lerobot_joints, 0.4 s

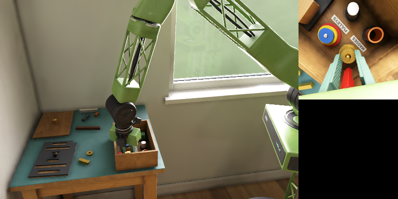R joints -18 48 115 -23 23 138, 742 184 29, -3 -17 -98, -99 14 0, 32. Torso joints 669. Base. Camera 494 939 681, 19 -87 -45, -98 -21 0
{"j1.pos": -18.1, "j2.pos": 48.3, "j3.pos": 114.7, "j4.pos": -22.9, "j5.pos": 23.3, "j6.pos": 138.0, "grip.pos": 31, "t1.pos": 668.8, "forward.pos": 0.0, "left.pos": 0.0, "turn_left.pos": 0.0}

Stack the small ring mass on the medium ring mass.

{"j1.pos": -18.2, "j2.pos": 48.5, "j3.pos": 114.8, "j4.pos": -23.4, "j5.pos": 22.8, "j6.pos": 138.6, "grip.pos": 22, "t1.pos": 668.8, "forward.pos": 0.0, "left.pos": 0.0, "turn_left.pos": 0.0}
